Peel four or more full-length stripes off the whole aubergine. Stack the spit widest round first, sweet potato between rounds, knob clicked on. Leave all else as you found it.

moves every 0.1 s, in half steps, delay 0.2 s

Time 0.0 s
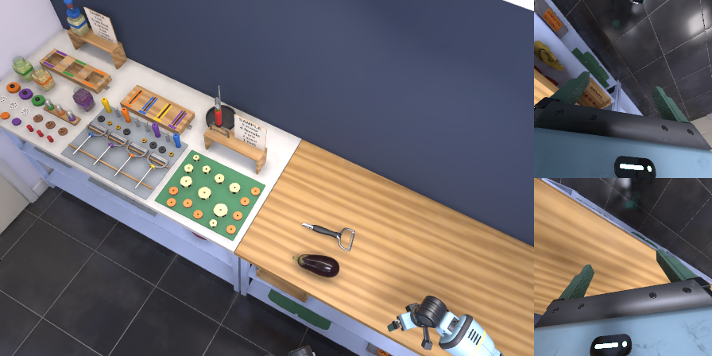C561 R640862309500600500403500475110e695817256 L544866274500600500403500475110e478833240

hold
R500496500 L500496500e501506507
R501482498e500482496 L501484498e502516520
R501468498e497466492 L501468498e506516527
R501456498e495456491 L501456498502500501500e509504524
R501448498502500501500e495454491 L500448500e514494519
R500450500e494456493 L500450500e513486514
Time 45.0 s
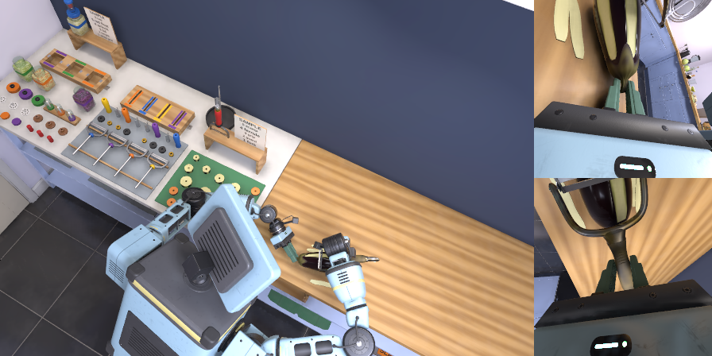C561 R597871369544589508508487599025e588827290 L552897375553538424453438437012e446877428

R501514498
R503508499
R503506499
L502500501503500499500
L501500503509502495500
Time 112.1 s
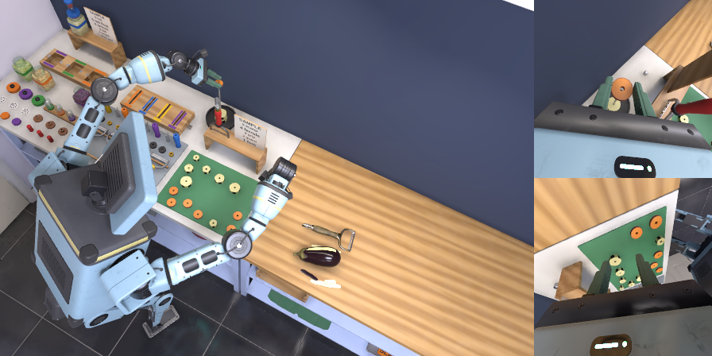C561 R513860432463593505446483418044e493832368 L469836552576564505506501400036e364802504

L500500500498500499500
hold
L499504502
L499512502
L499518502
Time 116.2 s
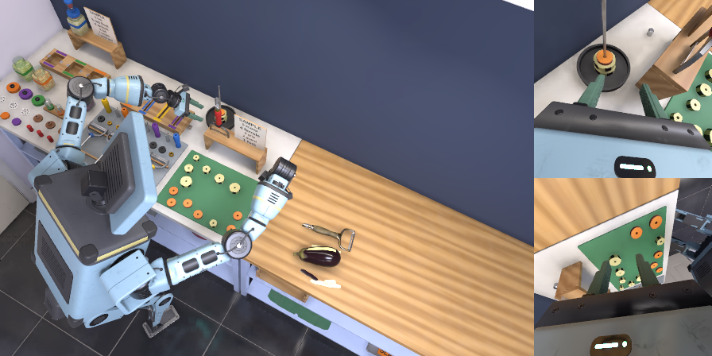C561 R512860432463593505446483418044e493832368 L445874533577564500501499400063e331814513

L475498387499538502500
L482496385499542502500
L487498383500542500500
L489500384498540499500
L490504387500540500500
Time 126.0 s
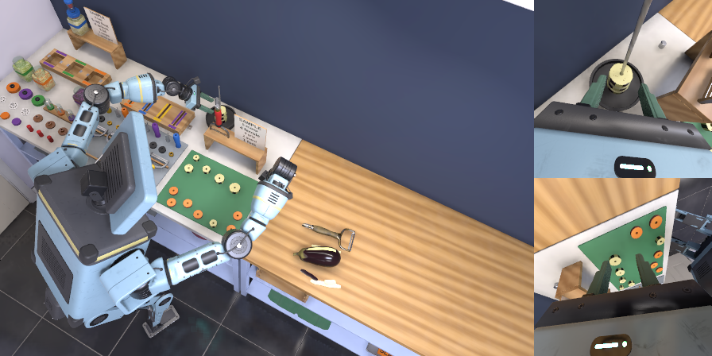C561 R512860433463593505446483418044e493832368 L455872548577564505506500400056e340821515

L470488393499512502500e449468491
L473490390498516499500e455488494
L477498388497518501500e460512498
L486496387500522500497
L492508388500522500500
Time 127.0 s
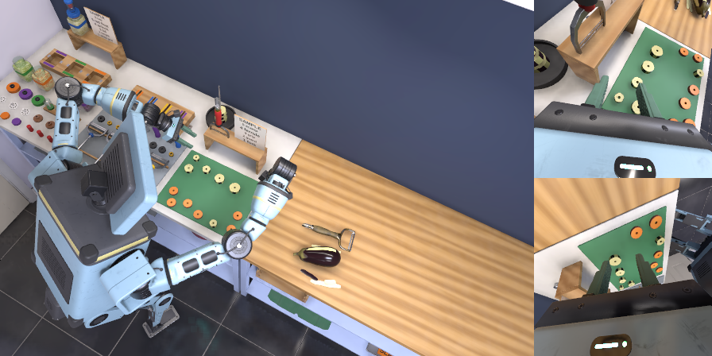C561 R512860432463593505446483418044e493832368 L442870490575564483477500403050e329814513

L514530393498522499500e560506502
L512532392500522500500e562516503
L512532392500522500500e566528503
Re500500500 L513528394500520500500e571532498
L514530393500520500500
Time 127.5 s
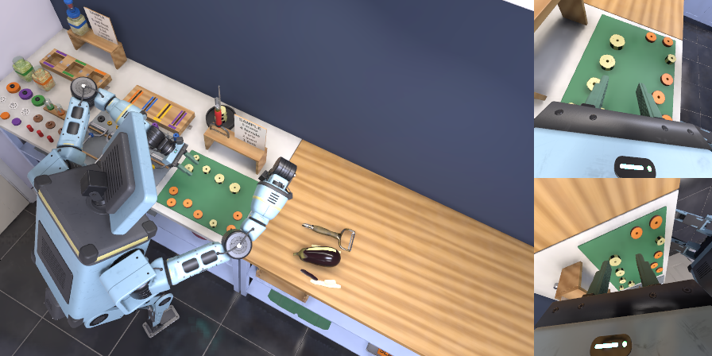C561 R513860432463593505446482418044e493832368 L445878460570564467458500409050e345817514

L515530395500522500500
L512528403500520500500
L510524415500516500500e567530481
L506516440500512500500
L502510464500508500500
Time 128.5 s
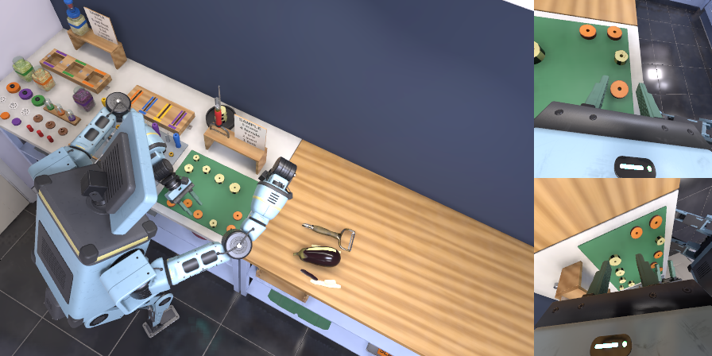C561 R513860432463593505446483418044e493832368 L448888424560564452438500422050e369829508

L503510499
L509522495
L512534492
L510540491
L507536494
L503526499e506518496
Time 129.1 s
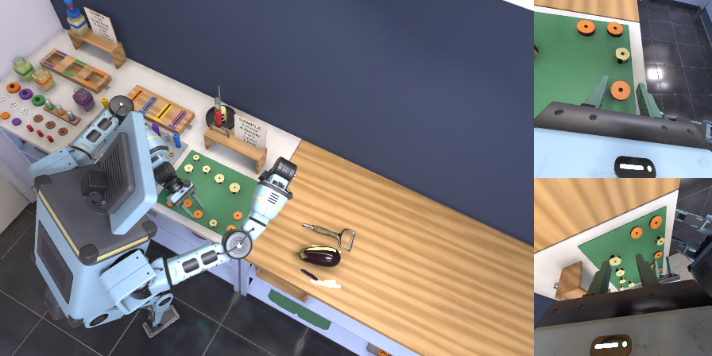C561 R513860432463593505446483418044e493832368 L450895423560564452437500422050e371836507

L500512500
hold
hold
L500500500500500500495
hold
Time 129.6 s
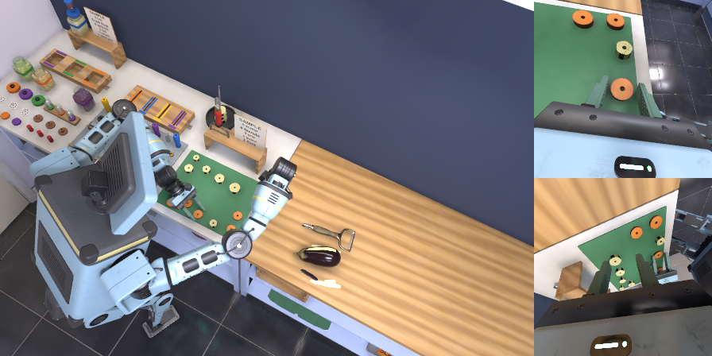C561 R513860432463593505446483418044e493832368 L451898423560564452438500422050e372838507

L500500500500500500495
hold
L500500500500500500495
hold
L500498500500500500495
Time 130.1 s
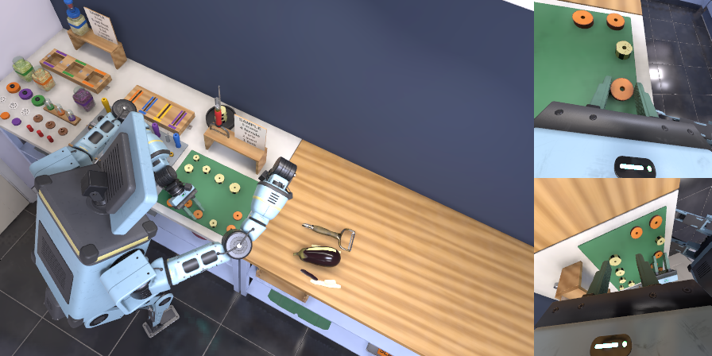C561 R513860432463593505446483418044e493832368 L451898423560564452438500422038e372838507

L500488500
L501472503500500500495
L501448518500498500504
L501430538500494500500e474426510
L500432565500490500500e455418513
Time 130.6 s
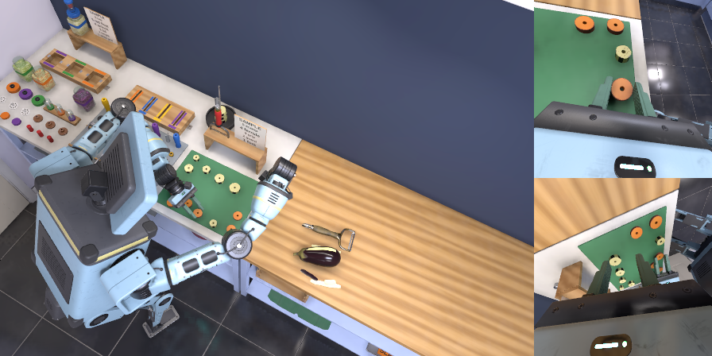C561 R513860432463593505446483418044e493832368 L451892424560564452438500421036e371833508

L501442590500486500500e442422512
L499448602500482500500e436432512
Re500502500 L501448605500480500500e435440505
L501448603500478500500e438448502
L501450603499478502500e444462500
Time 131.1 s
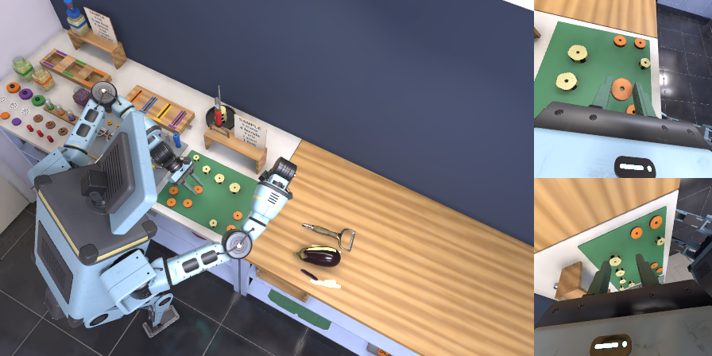C561 R513860433463593505446483418044e493832368 L451875448566564461450500414036e355813511

L501448603500480500500e444472500
L499450604500480500500e447488501
L499450604500478500500e451498503
L501448605500478500500e458498501
L501450603500478500500
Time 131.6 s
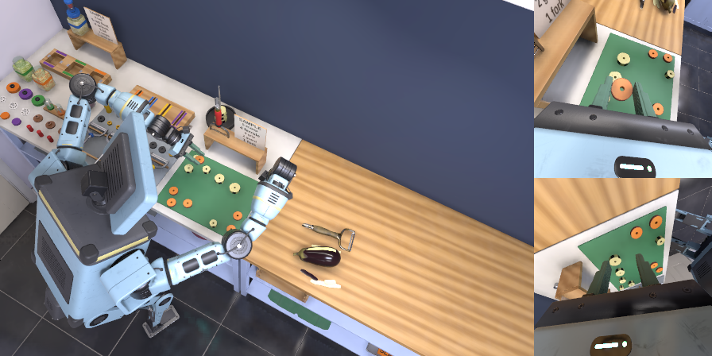C561 R512860433463593505446483418044e493832369 L452860479573564477470499405036e340807512

L501448603500478500500
L501448605500478500500
L498450606500478500500
L499452604502478501500
L502450606502478501500
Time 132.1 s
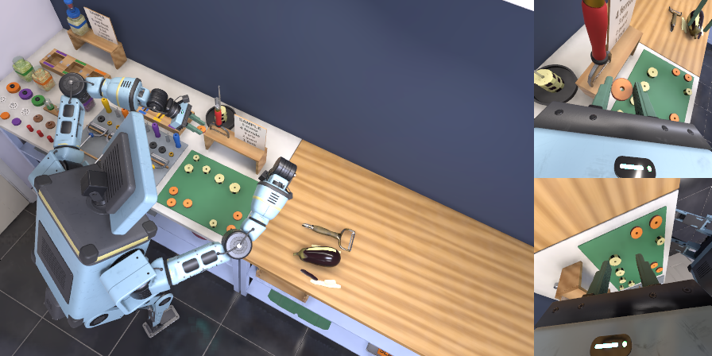C561 R513860432463593505446483418044e493832369 L453847505576564490488499401036e333807512

L509454606500482500500e519490497
L515460607500484500500
L527472605502488501500
L539484602502492501500
L553498590
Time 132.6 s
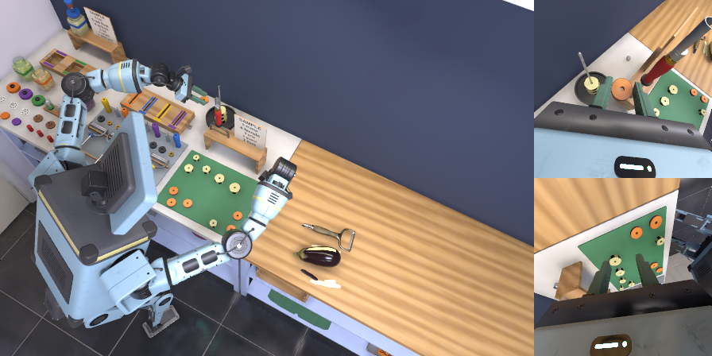C561 R512860432463593505446483418044e493832369 L456835534576565503504499400036e340806511

L555508574501498498500
L543512551
L528508532
L512502514
L503500503
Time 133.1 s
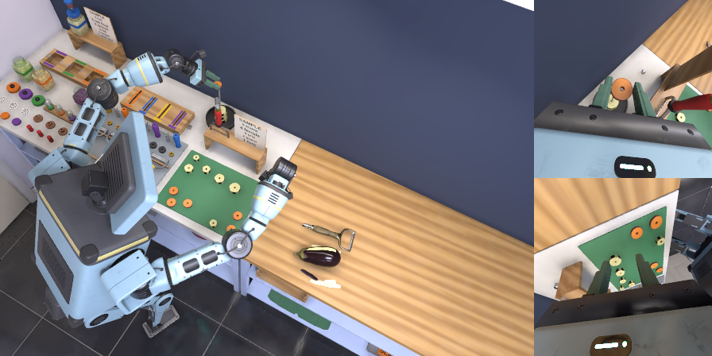C561 R513860433463593505446483418044e493832369 L469836551577564504506499400036e361812509

hold
hold
L500508500
L500514500
L501520503
L501522503
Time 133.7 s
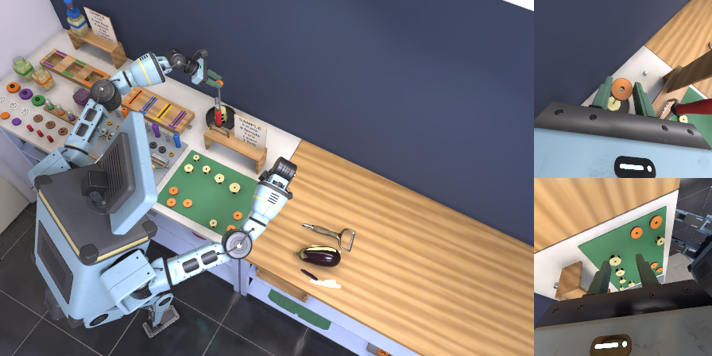C561 R513860432463593505446483418044e493832369 L469838552577564504506499400036e362813509

L501532503
L501544503
L501562503
L501578503
L501594503
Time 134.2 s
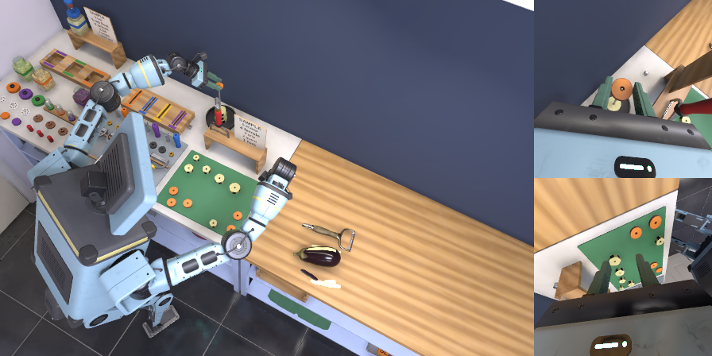C561 R512860432463593505446483418044e493832369 L469842552578562504506499400036e360816510

L499608502e498534506
L499618502e502540505
L499616502
L500610500
L500596500
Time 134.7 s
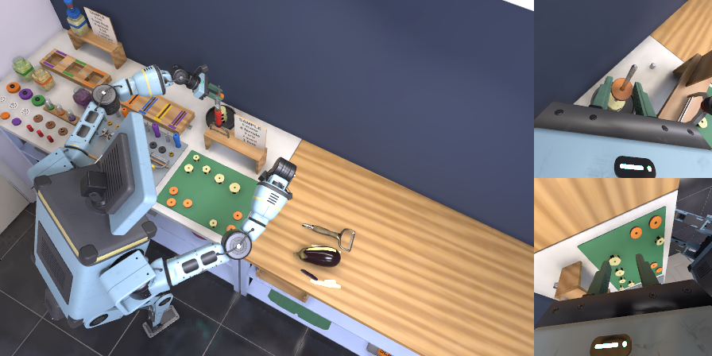C561 R512860432463593505446483418044e493832369 L469863552578562504506499400036e359826512

L500580500
L500566500
L498554499
L498544499
L500534500
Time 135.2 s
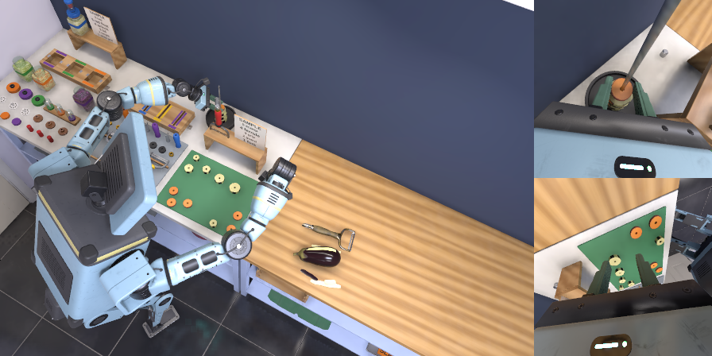C561 R512860432463593505446483418044e493832369 L469879552578563504506499400036e360833512

hold
hold
hold
L498514499
L498502499499500506510
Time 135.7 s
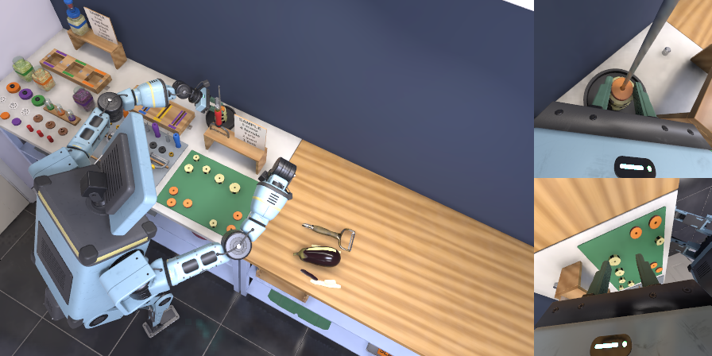C561 R512860432463593505446483418044e493832369 L469881552578562505506500400036e360834512

L498500499
hold
hold
L500498500
L491492501
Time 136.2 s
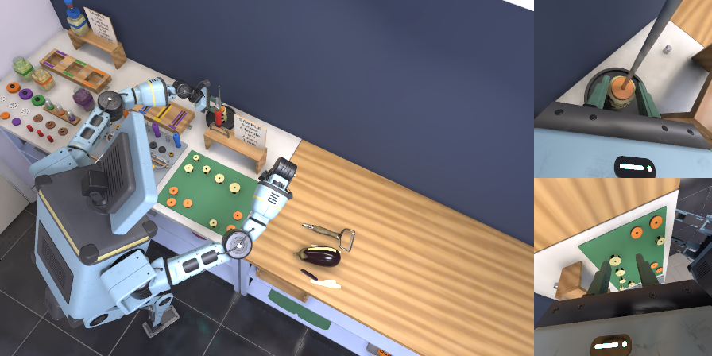C561 R512860432463593505446483418044e493832369 L469880552577564505506500400046e360833512

L477482499
L456464496
L438450488
L432448466
L436456437500500500512
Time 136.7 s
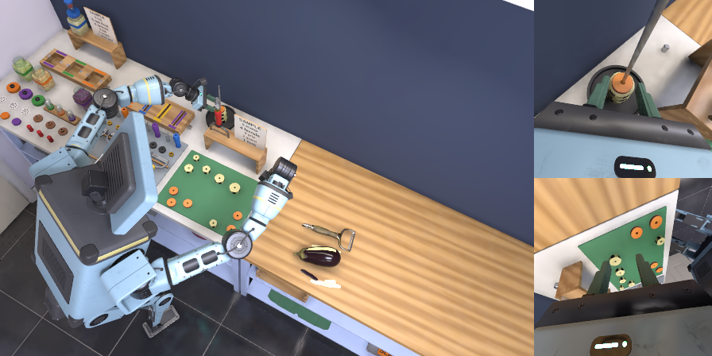C561 R513860433463593505446483418044e493832369 L462874551577564505506500400046e349827514

Re500498500 L450474413e424452495
L465488395497502501500e443454491
L473496390e454468491
L473498390e459486493
L478496390500502500500e467502496
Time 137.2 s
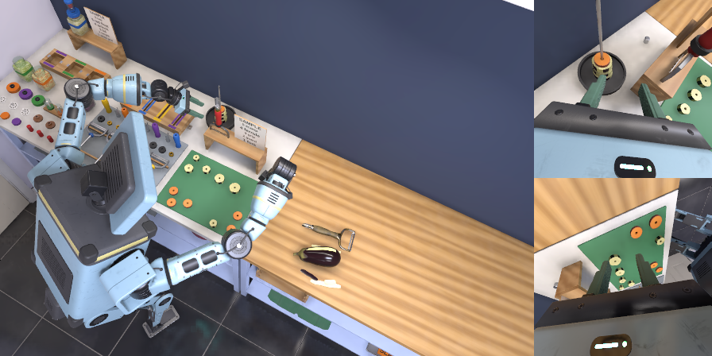C561 R513860432463593505446482418044e493832368 L446866528577564504506500400058e329815514

L483500388e478510499
L497506390e504504502
L516510393
L535520398
L551526407500502500500
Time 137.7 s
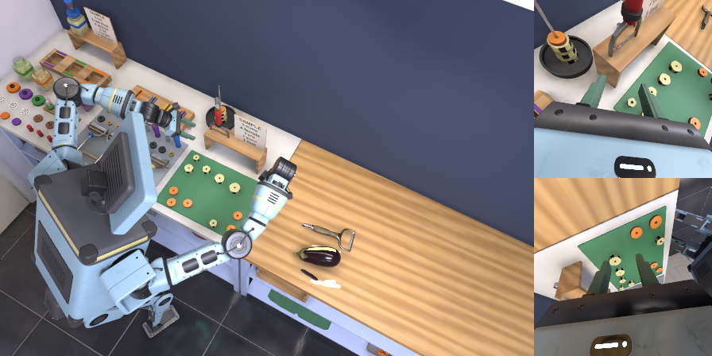C561 R512860432463593505446483418044e493832369 L443866501577564504505500400058e327816514

L568532418e601510502
Re500500500 L578536429e612514494
L582538435500502500500e610520487
L583538438e607526479
L583540438e603532473
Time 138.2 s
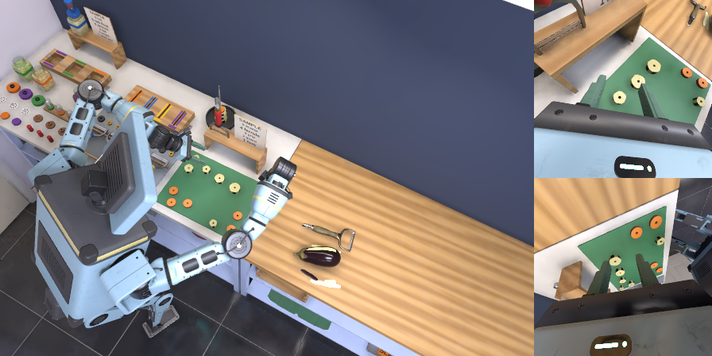C561 R513860432463593505446483418044e493832368 L461876475577564503504500400058e355820512

L583538438e598532466
L577536444500502500500e586530463
L569530451e573526462
L550524465e555520467
L529512478
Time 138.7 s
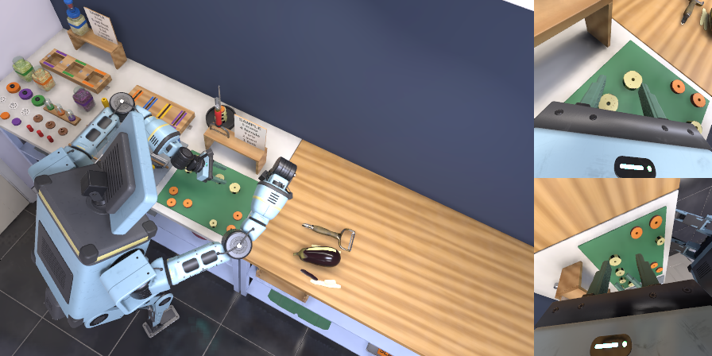C561 R513860432463593505446483418044e493832368 L481885460576564502503500400058e381828502

L512506492
hold
hold
hold
hold
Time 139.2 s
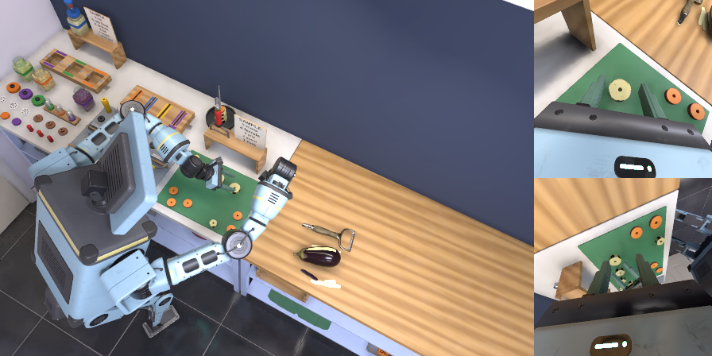C561 R512860433463593505446483418044e493832368 L487887456577564502503500400058e385830499

L504512500
L511524500
L511534500
L508536501
L506534502e507520494
L502524501
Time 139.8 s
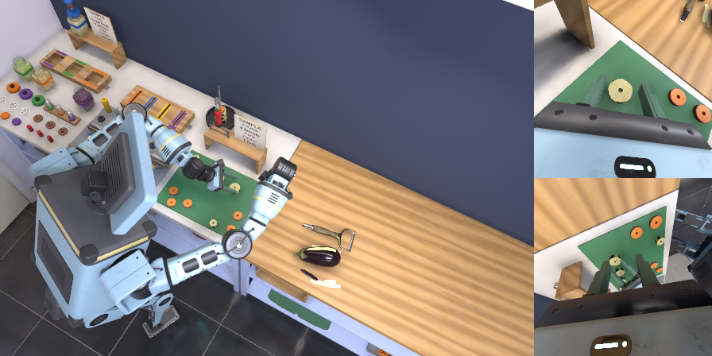C561 R513860432463593505446483418044e493832368 L489893456577564502502500400058e387835498

L501514498
hold
hold
L500498500500500500495
hold
